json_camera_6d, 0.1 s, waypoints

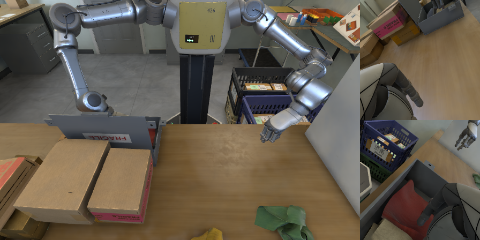R -233 69 863, 1 72 69, 100 2 -4, 19, tips 14 26 135, 17 76 135, 6 47 81, -11 43 71. L 363 74 758, 1 72 69, 91 -29 29, 16, tips 15 -28 134, 16 -74 135, 7 -47 80, -11 -44 71. Base. Camera 682, -1 -72 -69
{"right": {"position": [-0.233, 0.069, 0.863], "rotation": [0.048, -0.691, 0.721, 0.999, 0.025, -0.043], "gripper": 0.019, "thumb": [0.014, 0.026, 0.135], "index": [0.017, 0.076, 0.135], "middle": [0.006, 0.047, 0.081], "ring": [-0.011, 0.043, 0.071]}, "left": {"position": [0.363, 0.074, 0.758], "rotation": [-0.407, -0.631, 0.660, 0.913, -0.289, 0.288], "gripper": 0.016, "thumb": [0.015, -0.028, 0.134], "index": [0.016, -0.074, 0.135], "middle": [0.007, -0.047, 0.080], "ring": [-0.011, -0.044, 0.071]}, "base": [0.000, 0.000, 0.000]}

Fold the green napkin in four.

{"right": {"position": [-0.233, 0.060, 0.855], "rotation": [0.048, -0.692, 0.721, 0.999, 0.024, -0.042], "gripper": 0.019, "thumb": [0.014, 0.027, 0.135], "index": [0.016, 0.076, 0.135], "middle": [0.007, 0.047, 0.080], "ring": [-0.011, 0.043, 0.071]}, "left": {"position": [0.362, 0.074, 0.758], "rotation": [-0.407, -0.631, 0.660, 0.913, -0.287, 0.289], "gripper": 0.016, "thumb": [0.015, -0.028, 0.134], "index": [0.016, -0.074, 0.136], "middle": [0.006, -0.047, 0.080], "ring": [-0.011, -0.044, 0.072]}, "base": [0.000, 0.000, 0.000]}
